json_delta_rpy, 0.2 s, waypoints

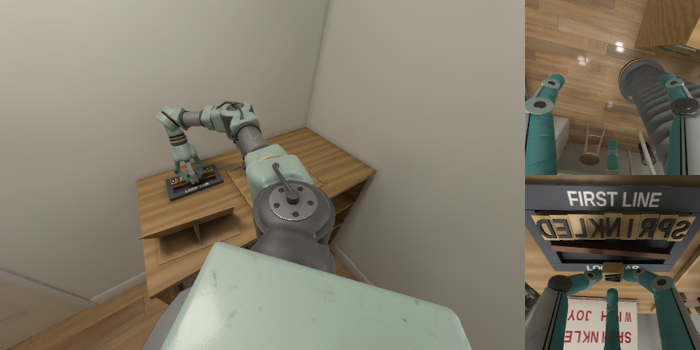R 460 -499 911, -25 23 -94, -94 -30 17, 30, tips 0 -24 146, 21 13 147, -18 10 146. L 423 160 1088, 0 0 -100, 0 -100 0, 142, tips 0 82 147, 71 -41 147, -71 -41 147. Base. Head -74 43. Camera 49 -81 1416, 20 -70 -68, -96 -27 0

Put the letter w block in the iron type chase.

{"right": {"position": {"x": 6.2, "y": 9.9, "z": -5.4}, "rotation": {"roll": -3.8, "pitch": -3.4, "yaw": 0.7}, "grip": 0.09, "thumb": {"thumb_x": 0.0, "thumb_y": 4.5, "thumb_z": -1.0}, "index": {"index_x": -3.5, "index_y": -5.5, "index_z": -2.0}, "middle": {"middle_x": 2.4, "middle_y": -1.0, "middle_z": -1.0}}, "left": {"position": {"x": 0.0, "y": 0.2, "z": 0.0}, "rotation": {"roll": -0.1, "pitch": 0.0, "yaw": 0.0}}, "base": {"forward": 0.1, "left": 0.1, "turn_left": 0.0}}
